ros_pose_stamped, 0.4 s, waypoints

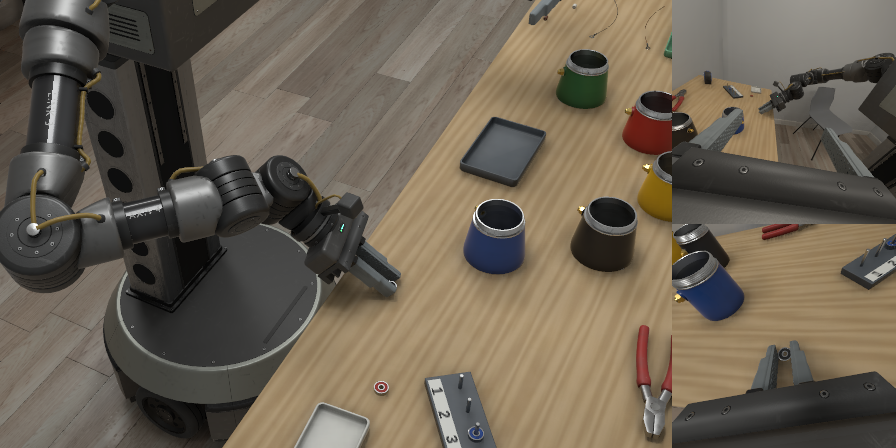R 551 -287 15, 75 16 -64, 21 -98 0, 18. L 549 109 254, -18 -97 -17, -98 17 5, 110. Camera 864 -1015 860, -35 64 -68, 89 46 -2
right_pose: {position: {x: 0.5514, y: -0.2875, z: 0.0154}, orientation: {x: -0.901, y: -0.094, z: -0.420, w: 0.044}}
right_gripper: {position: 0.0180}
left_pose: {position: {x: 0.5490, y: 0.1093, z: 0.2543}, orientation: {x: 0.503, y: -0.577, z: 0.400, w: 0.504}}
left_gripper: {position: 0.1100}

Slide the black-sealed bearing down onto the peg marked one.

right_pose: {position: {x: 0.5564, y: -0.2922, z: 0.0396}, orientation: {x: -0.903, y: -0.085, z: -0.420, w: 0.040}}
right_gripper: {position: 0.0001}
left_pose: {position: {x: 0.5491, y: 0.1092, z: 0.2544}, orientation: {x: 0.503, y: -0.577, z: 0.400, w: 0.504}}
